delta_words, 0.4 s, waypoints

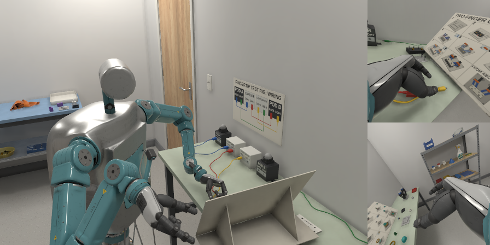R -5 461 579, 90 42 -9, -10 0 -100, 57, tips 15 -2 124, 15 96 126, 6 44 74. L 117 801 1160, 6 51 -86, -100 0 -7, 16, tips 15 -25 124, 15 -69 125, 6 -44 74. Base. Camera 849, -2 35 94, 100 4 0

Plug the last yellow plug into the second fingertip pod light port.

R down 1 close 1t500500500i500500500m500500500 L left 1 down 15 near 25 tipaway 0 close 4t501497500i501503500m500500500 B500500500
